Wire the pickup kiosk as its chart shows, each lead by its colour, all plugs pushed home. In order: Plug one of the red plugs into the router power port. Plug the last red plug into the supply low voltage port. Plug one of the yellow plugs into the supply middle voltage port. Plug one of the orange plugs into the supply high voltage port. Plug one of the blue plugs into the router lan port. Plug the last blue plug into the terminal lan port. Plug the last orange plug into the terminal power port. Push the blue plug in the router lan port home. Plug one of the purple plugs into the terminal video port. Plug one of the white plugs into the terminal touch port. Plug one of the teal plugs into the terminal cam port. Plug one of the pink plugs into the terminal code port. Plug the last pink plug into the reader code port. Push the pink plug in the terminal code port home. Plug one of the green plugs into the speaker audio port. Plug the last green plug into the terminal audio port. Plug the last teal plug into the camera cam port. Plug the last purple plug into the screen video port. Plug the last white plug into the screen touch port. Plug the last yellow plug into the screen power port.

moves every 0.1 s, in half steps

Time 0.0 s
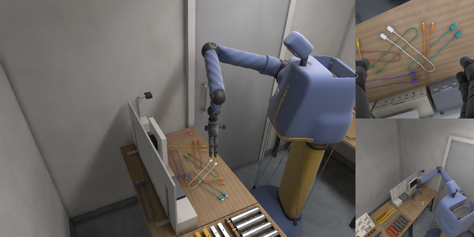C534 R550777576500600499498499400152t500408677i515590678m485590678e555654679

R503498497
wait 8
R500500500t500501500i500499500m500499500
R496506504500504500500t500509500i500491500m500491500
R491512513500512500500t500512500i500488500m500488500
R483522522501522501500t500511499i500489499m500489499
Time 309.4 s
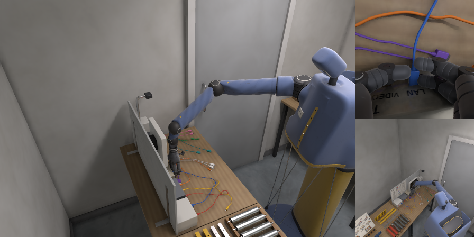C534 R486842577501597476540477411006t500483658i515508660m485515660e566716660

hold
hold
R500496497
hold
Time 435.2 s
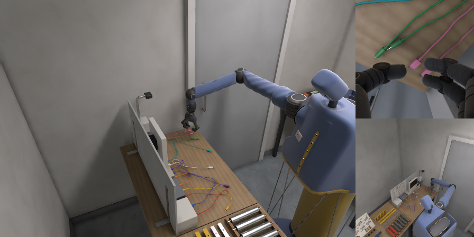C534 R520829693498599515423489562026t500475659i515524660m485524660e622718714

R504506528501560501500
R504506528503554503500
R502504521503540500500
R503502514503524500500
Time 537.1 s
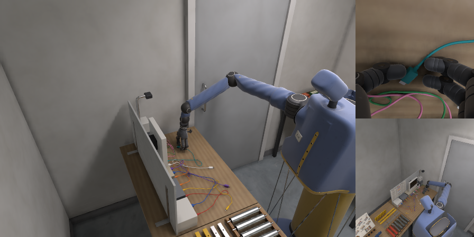C534 R498849656486598485541492409026t500475659i515524660m485524660e605720704

R500500508t500505500i500495500m500495500
R499500516
R499500513i500495500m500495500
Rt500503500i500495500m500495500
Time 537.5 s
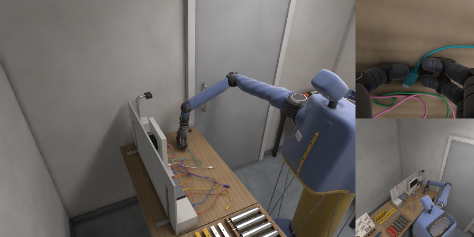C534 R497849658486598485541492409018t500479658i515520660m485519660e605720704

Rm500495500
Rt500503500i500496501m500495500
Rt500499500i500496501m500498500
Ri500496501m500501500
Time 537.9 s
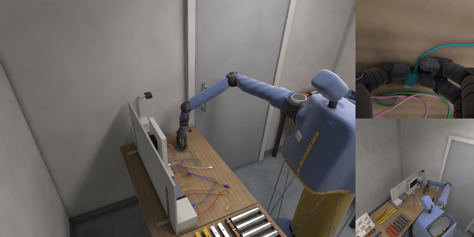C534 R497849658486598485541492409013t500481659i515516660m485515661e605720704

Ri500495500
Ri500495501m500501500
Ri500496501
Ri500496501
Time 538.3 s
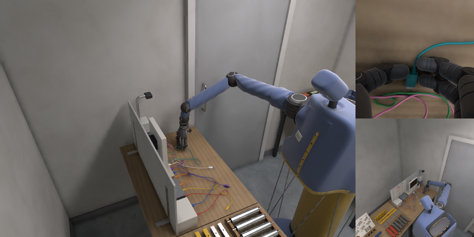C534 R497849658486598485541492409012t500480659i515511659m485516660e605720704

Ri500496501
Ri500496501
Ri500496501
Ri500496501
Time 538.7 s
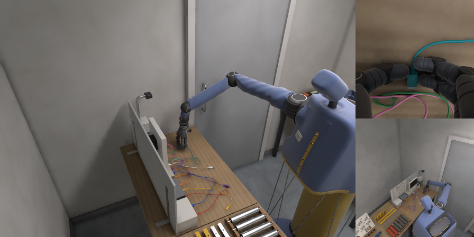C534 R497849658486598485541492409010t500480659i515507659m485516660e605720704

Rt500502499i500499500m500499499
Rt500509496i500496498m500493497
Rt500515492i500492495m500488494
Rt500518490i500489493m500485493
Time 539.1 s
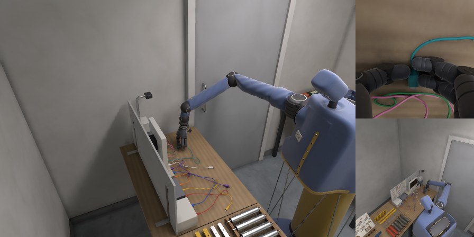C534 R497849658486598485541492409006t500482658i515504658m485516660e605720704

Rt500518490i500489494
Rt500518489
Rt500518489i500491495m500484493
R501496499t500519488m500483492
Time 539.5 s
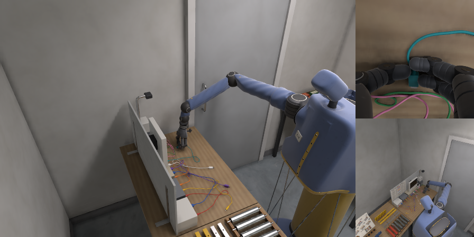C534 R497849658485598485541493409003t500482659i515501657m485516660e605720704

Ri500491494
hold
Rt500517489i500490494
hold
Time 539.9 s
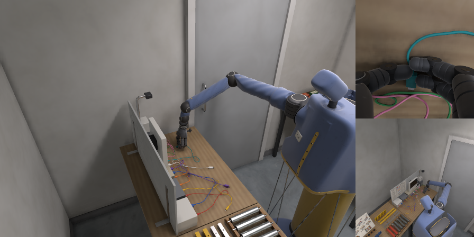C534 R497849659485598485541492409000t500485659i515501657m485512659e605720704

hold
R503498497t500512493i500496497m500491496
R504500496t500501497i500510501m500501499
Rt500492501i500519502m500509501
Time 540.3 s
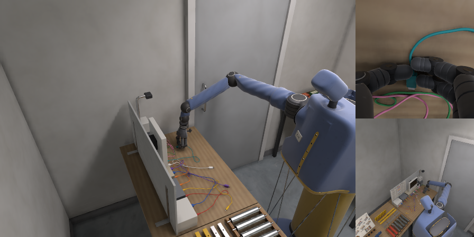C534 R497849658485598485541492409002t500485658i515506658m485513659e605720704

Rt500490501i500520502m500510501
Rt500490501m500509501
Rt500493501i500509501m500504500
Ri500506501m500501500
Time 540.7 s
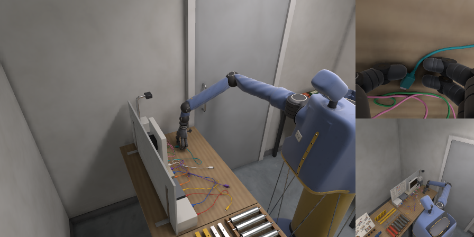C534 R497849658486598485541492409025t500475658i515523659m485523660e605720704

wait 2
Ri500502501
Rt500499501i500501501
Ri500500501
Rt500501500m500499500
Rt500504499i500498499m500497499
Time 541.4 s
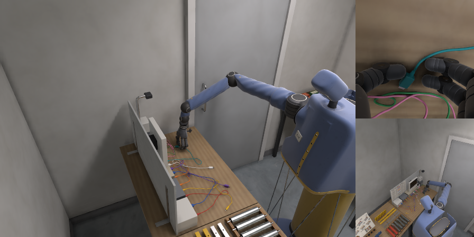C534 R497849658486598485541492409027t500475659i515525660m485523660e605720704

Rt500507497i500496498m500496498
hold
Rt500498501i500499501m500502501
Ri500501502
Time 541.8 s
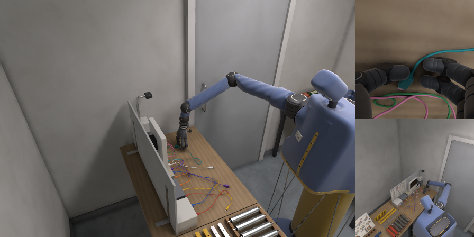C534 R497850658486598485541492409018t500480656i515522658m485520658e605720704

hold
Ri500501502
R503494497t500493501i500507502m500506500
R503482497i500508502
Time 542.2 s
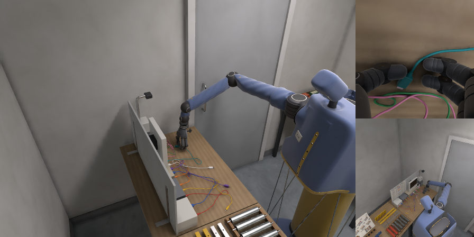C534 R497849658486598485541492409026t500475658i515523660m485523660e605720704

R503464500t500496500i500508501
R503438500i500502500
R501422499i500499499
R500418497i500498499
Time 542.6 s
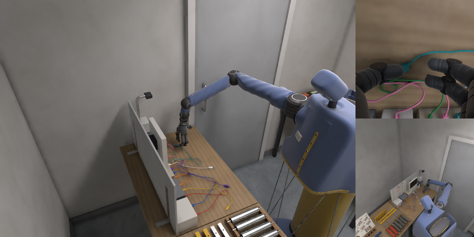C534 R497838658485598485541493409035t500471658i515529661m485528660e608717706

R503430497
R500450497
R501472499
R501484499
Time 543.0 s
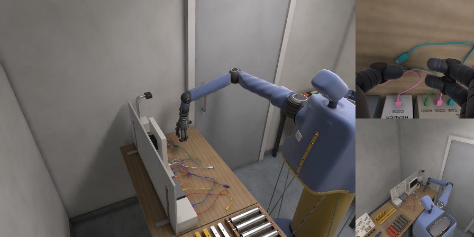C534 R497828658485598485541492409034t500471658i515528660m485528660e609715707

hold
hold
R492506500500504500500t500501500i500498500m500499500e487500491
R480516504500510500500e480502484
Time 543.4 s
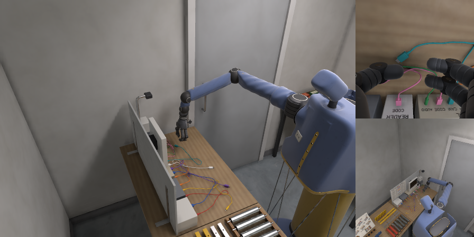C534 R496828658485598485540492409034t500471658i515528660m485528660e609714707

R482514502501528501500t500507498i500494498m500495499e481506491
R492508500501550501500t500501500i500498500m500499500
R499502499500560503500t500506497i500494498m500494498
R497500500499562501500t500500501i500500501m500499501
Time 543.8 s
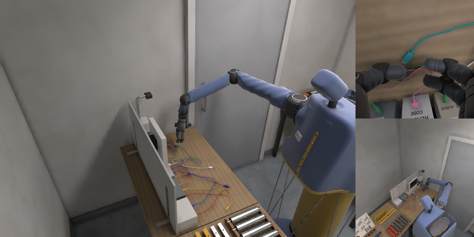C534 R493831659481598491510493401026t500475657i515523659m485524659e607715706

R497502500500558500500t500502500i500497500m500497500
R496502496500552500500t500497502i500501501m500501501
R497502497501538501500t500499501
R499500499501524501500i500502501
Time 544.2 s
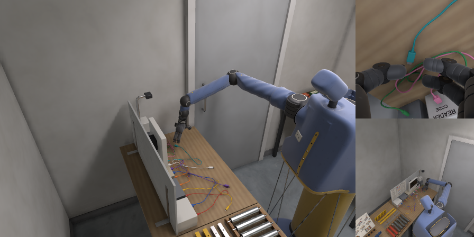C534 R492832659479598498473492404025t500475658i515522660m485523660e606717705

hold
R501496499500504500500i500501500
hold
hold
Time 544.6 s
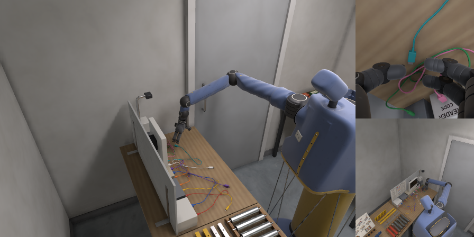C534 R492832659479598500467492406026t500475658i515524660m485523660e605717705

hold
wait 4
R500506497e491496495
R500520497e488506492
R499538499e487518491
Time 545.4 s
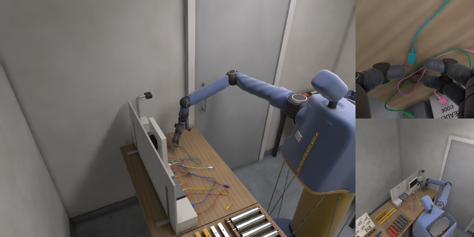C534 R491834659479598500468492406026t500475659i515524660m485523660e604717704

R500552500e485522489
R499558499e490522491
R500550500500498503500e487518491
R501536499e488516492
